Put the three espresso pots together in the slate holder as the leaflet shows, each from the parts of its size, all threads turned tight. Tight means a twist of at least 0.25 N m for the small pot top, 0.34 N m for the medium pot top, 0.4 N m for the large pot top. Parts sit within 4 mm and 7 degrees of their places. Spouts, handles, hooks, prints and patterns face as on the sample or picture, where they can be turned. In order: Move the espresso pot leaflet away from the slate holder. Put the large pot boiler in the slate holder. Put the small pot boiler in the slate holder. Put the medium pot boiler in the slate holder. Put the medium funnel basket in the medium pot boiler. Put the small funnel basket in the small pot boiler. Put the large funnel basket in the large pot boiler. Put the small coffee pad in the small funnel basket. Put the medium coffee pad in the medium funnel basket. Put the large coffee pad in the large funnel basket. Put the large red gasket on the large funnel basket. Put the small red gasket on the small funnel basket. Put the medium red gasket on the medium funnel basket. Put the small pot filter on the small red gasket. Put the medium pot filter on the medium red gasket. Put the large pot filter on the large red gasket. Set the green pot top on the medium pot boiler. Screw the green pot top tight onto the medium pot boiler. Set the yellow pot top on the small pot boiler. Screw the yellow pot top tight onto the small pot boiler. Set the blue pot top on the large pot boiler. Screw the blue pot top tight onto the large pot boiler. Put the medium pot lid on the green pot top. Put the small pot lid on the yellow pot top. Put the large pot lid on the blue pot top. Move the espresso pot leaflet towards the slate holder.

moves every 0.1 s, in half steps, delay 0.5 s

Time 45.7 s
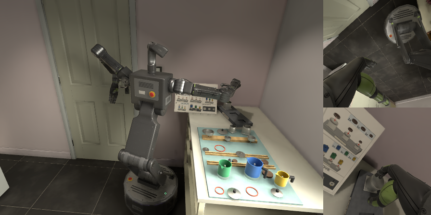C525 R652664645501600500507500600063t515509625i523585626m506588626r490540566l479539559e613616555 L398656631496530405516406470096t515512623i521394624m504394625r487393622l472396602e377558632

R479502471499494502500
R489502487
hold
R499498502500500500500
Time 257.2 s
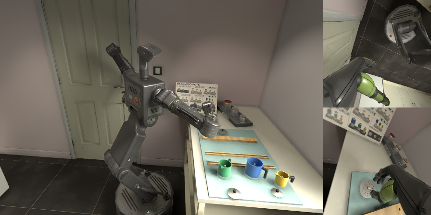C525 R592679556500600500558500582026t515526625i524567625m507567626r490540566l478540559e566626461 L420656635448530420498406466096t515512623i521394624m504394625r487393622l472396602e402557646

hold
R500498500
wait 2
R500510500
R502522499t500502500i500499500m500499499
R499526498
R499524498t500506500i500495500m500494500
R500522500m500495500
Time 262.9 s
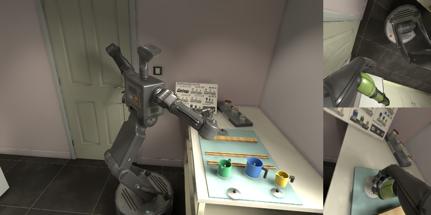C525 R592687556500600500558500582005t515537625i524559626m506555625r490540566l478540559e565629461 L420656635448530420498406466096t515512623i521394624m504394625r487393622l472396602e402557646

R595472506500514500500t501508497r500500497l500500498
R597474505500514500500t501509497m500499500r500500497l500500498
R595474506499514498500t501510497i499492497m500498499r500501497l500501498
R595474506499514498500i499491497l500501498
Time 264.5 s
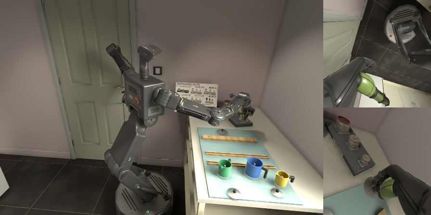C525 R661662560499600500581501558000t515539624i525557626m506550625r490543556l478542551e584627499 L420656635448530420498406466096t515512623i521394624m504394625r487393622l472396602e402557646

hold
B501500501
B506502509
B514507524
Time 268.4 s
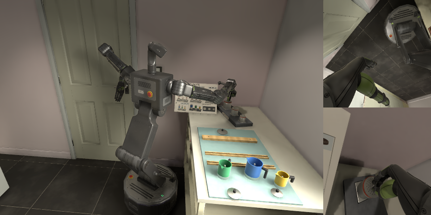C525 R662667659500600500556500583000t515539624i524557626m506551624r490543556l478542551e608628577 L406656644480530407511406468096t515512623i521394624m504394625r487393622l472396602e386557648

R498498500
R498498502t503508497i499492497
Rt501503499i500497499
Rt500499500i500501500m500501500
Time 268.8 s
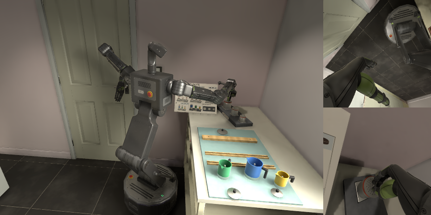C525 R662667659500600500556500583000t515539624i524557626m506551624r490543556l478542551e608628577 L406656644480530407511406468096t515512623i521394624m504394625r487393622l472396602e385557648

Rt500497500i499503500m500503500
Rt500495500i500505500m500506500
Rt500491500i500507499m500514500r500498503l501498502
Rt500494500i499504499m500511501r500497504l500499503
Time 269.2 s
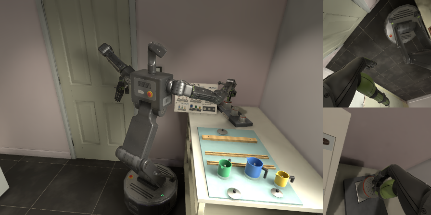C525 R662667660500600500556500583001t515538624i525558626m506551624r490543556l478542551e607628577 L406656644480530407511406468096t515512623i521394624m504394625r487393622l472396602e385557648

Rm500506501r500498507l500498506
R498496498t500497500i500502500m500504501
R498494498m500502500r500499503l500500503
R498490498i500501500m500502500r500500502l501500502
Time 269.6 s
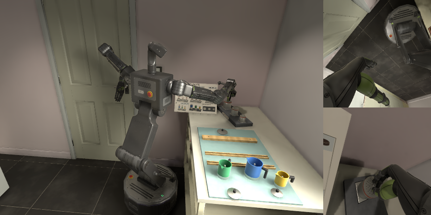C525 R662667660500600500556500583009t515534624i524562626m506555624r490543556l478542551e608628577 L406656644480530407511406468096t515512623i521394624m504394625r487393622l472396602e385557648

R498478498r500500502
R499464494500502500500t500494500i500505500m500506500r500500502
R496458477500510500500t500482500i500517500m500518500l500500501
R494460459500518500500t500472500i500528500m500528500r500500501
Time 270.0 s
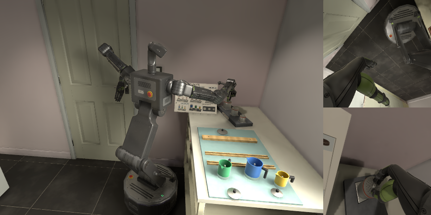C525 R662667660500600500556500583022t515529624i524566625m506565625r490540563l478539557e608628577 L406656644480530407511406468096t515512623i521394624m504394625r487393622l472396602e385557648

R492474441500524500500t500476500i500523500m500523500
R491490429500530500500
R492498425500532500500
R492500425500532502500
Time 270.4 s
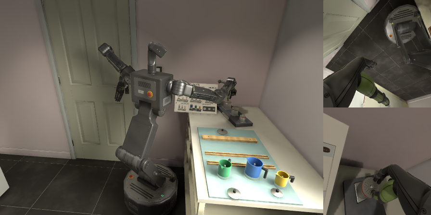C525 R662662659500600500558500582031t515524624i524570625m506570625r490540565l479539559e609626575 L406656644480530407511406468096t515512623i521394624m504394625r487393622l472396602e385557648

R490498425500534502500
R490498425500534500500
R490498425500534500500e495478437
R490498425500532502500
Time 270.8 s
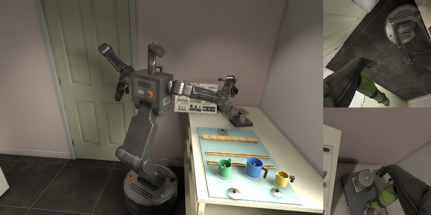C525 R661657645501600500573499568083t515497624i524596626m506596626r490540566l478539559e610626560 L406656644480530407511406468096t515512623i521394624m504394625r487393622l472396602e386557648

R490498425500532502500
R490498427500534502500
R491498431498532502500
R493498437498528500500
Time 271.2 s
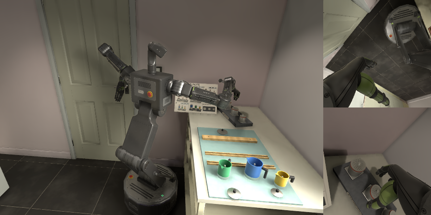C525 R659658629501600501588499548084t515497624i524596626m506596625r490540566l478539559e609623545 L406656644480530407511406468096t515512623i521394624m504394625r487393622l472396602e385557648

R495498453500520500500
R495498469500514502500
R497500486
R498500496
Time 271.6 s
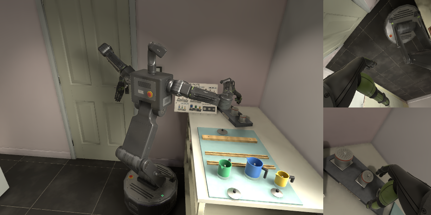C525 R657657612500600501597500524084t515497624i524596626m506596625r490540566l478539559e606618533 L406656644480530407511406468096t515512623i521394624m504394625r487393622l472396602e385557648

R500498500
hold
hold
hold
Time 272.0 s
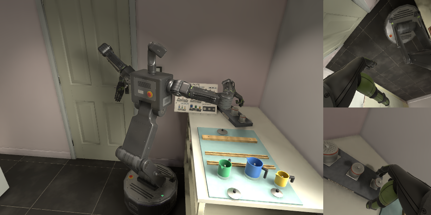C525 R655657603500600500600500510084t515497624i524596626m506596625r490540566l478539559e604615528 L406656644480530407510406468096t515512623i521394624m504394625r487393622l472396602e385557648

hold
R500498502
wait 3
B499500497
B494499489
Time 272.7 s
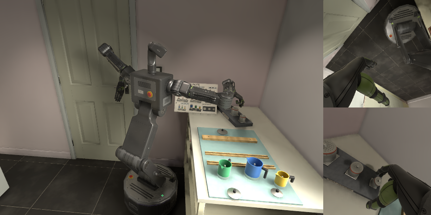C525 R656657603500600500600500510084t515497624i524596626m506596625r490540566l478539559e605615528 L406656644480530407511406468096t515512623i521394624m504394625r487393622l472396602e385557648

B487497477
B481496465
B475495454
B469494445
B465494437
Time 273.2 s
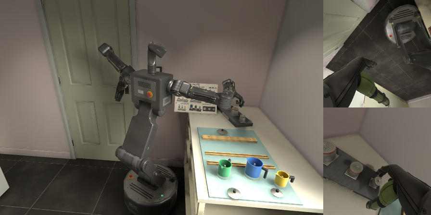C525 R656658601500600500600500508084t515497624i524596626m506596625r490540566l478539559e603615526 L407656644479529407510406468096t515512623i521394624m504394625r487393622l472396602e386557648

B462494431
B460494427
B459494425
B459494424
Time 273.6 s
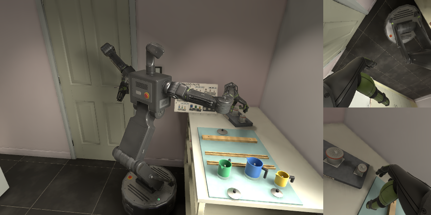C525 R652658567500600500600500495084t515497624i524596626m506596625r490540566l478539559e590615500 L411656644466530411506406467096t515512623i521394624m504394625r487393622l472396602e391557650

B459493426
B461493430
B465494436
B469495443
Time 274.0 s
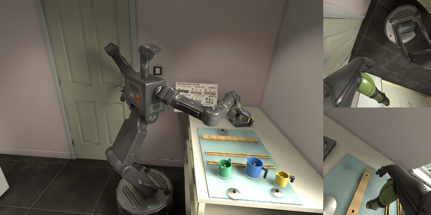C525 R635658514500600500596500473084t515497624i524596626m506596625r490540566l478539559e561615463 L418656642448530420498406466096t515512623i521394624m504394625r487393622l472396602e400557654

B474495452
B479496462
B486497474
B492499486
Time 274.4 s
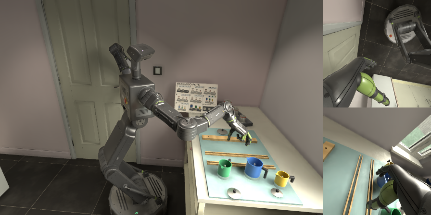C525 R608657467500600501588500453084t515497624i524596626m506596625r490540566l478539559e524615433 L423656639432530433491406467096t515512623i521394624m504394625r487393622l472396602e409557654

hold
hold
hold
hold
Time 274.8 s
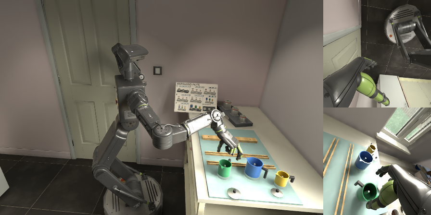C525 R589657444500600501582500443084t515497624i524596626m506596625r490540566l478539559e502615421 L426656637424530442487406469096t515512623i521394624m504394625r487393622l472396602e413557654

hold
hold
hold
hold
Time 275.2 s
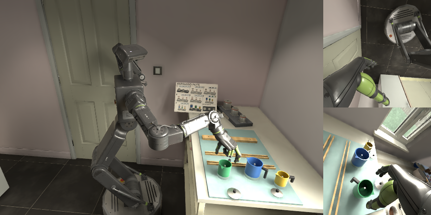C525 R588657443500600500582500442084t515497624i524596626m506596625r490540566l478539559e500615420 L427656637424530443487406469096t515512623i521394624m504394625r487393622l472396602e414557654

hold
R503512505
R507526507
R507532507
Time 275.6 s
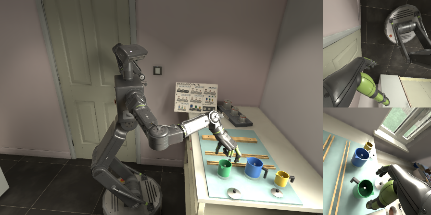C525 R588657443500600500582500442084t515497624i524596626m506596625r490540566l478539559e500615420 L426656637424530443487406469096t515512623i521394624m504394625r487393622l472396602e414557654

R506528505500498500500
R503516505
hold
hold
hold
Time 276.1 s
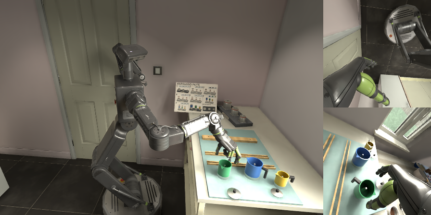C525 R589661444500600500582500442084t515497624i524596626m506596625r490540566l478539559e502617421 L426656637424530443487406469096t515512623i521394624m504394625r487393622l472396602e414557654

R496512501
R492526503t500501500i500501500
R494532502t501507501i500498500m500497500r500500499
R498532501t500505500i500496500m500496500r500501500
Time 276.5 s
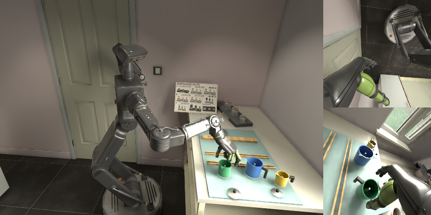C525 R590664444500600500582500443084t515497624i524596626m506596625r490540566l478539559e502618421 L426656637424530443487406469096t515512623i521394624m504394625r487393622l472396602e414557654

R500532500t500511500i500489500m500488500r500500501
R498528501t500509500i500489500m500489500r500500501
R498516501t500505500i500499500m500498500r500500499
Rt501517499i499494500m500493499r500500497l501500498
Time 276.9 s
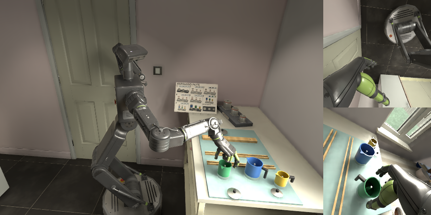C525 R589669445500600500582500443082t515499625i524596626m506596625r490540566l478539559e501618421 L426656637424530443487406469096t515512623i521394624m504394625r487393622l472396602e414557654

Rt502529495i499487499m500487497
Rt502533493i499483498m500484496r500500497l501500497
Rt502533493i499480498m500481496r500500497
Rt502527495i499484499m500484498r500500497l500500498
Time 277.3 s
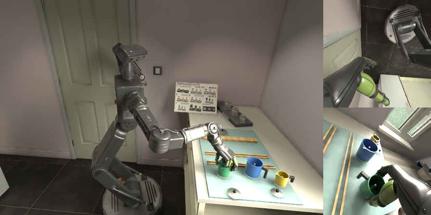C525 R589675445500600500582500443063t515508625i524586626m506585626r490540566l478539559e501620421 L426656637424530443487406469096t515512623i521394624m504394625r487393622l472396602e414557654

Rt501520497i499488499m499488498r500500497l500500498
Rt501515498i499491500m499491499r500500497l500500498
R498486501t501509499i499494500m500494499l500501498
R500468500500498500500t501507500i499496500m500496500r500501497l500501498
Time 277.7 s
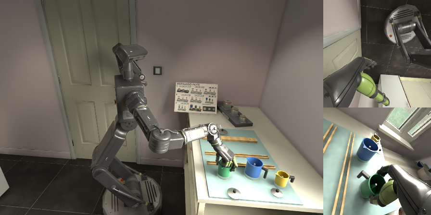C525 R589676445500600500582500443058t515513625i524586625m507585625r490540562l479540556e501620421 L426656637424530443487406469096t515512623i521394624m504394625r487393622l472396602e414557654

R499454496499490498500t501506500m500497500r500501499
R496454488499478498500t500508500m500496500r499502499l500501499
R496460483500470500500t500513499i500494500m500494499
R495470482500466500500t501518498i499491500m500492499
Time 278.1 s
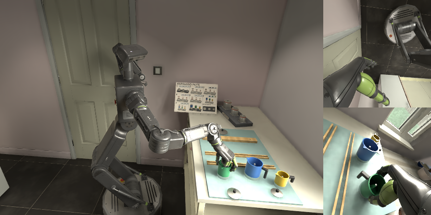C525 R589675445500600500582501443059t515511624i524585626m506584625r490540559l479540554e501619421 L427656637424530443487406469096t515512623i521394624m504394625r487393622l472396602e414557654

R493478480500464500500m500491498r500501499l500500499
R495480479500462500500
R496480481502462499500t501516498m500492498r500501499
R496480481500462497500t501515498
